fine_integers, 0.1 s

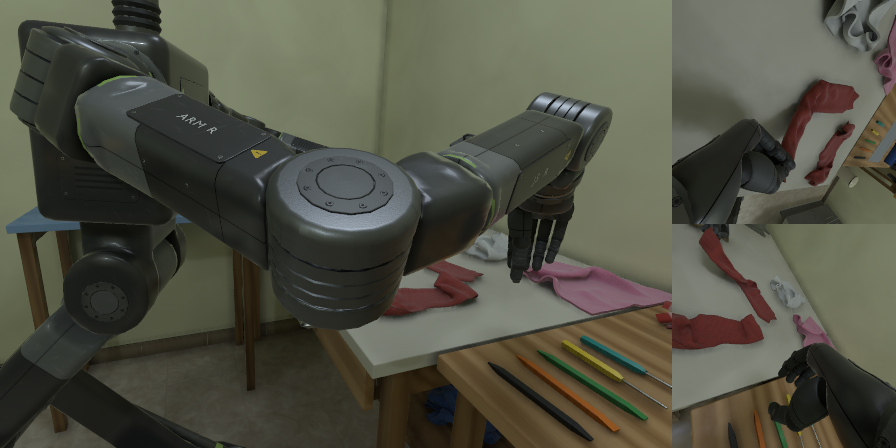R 570 -179 942, 0 0 -100, 53 85 0, 37, tips 15 21 124, 21 73 125, 4 73 125, -12 73 122, -28 75 109. L 436 286 903, -6 -100 -8, -30 -6 95, 0, tips 12 -47 120, 21 -45 124, 2 -50 127, -13 -47 122, -27 -49 109. Base. Camera 235 -663 1139, 13 96 -26, 99 -12 4
56976,-17936,94207,-8645,-30179,-4,3703,1527,2077,12414,2099,7295,12494,398,7264,12482,-1233,7282,12161,-2750,7511,10902,43573,28641,90310,16245,-2968,1912,0,1235,-4687,12030,2108,-4539,12398,190,-4961,12689,-1254,-4686,12192,-2725,-4877,10944,0,0,0

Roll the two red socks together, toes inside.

56948,-17946,94228,-8645,-30177,-20,3712,1525,2087,12414,2097,7301,12492,438,7183,12456,-1201,7229,12121,-2732,7552,10943,43570,29111,90508,14863,-2709,1997,0,1853,-6583,11059,1901,-3050,11632,484,-3820,12040,-1254,-4682,12193,-2716,-4875,10944,-23,8,1
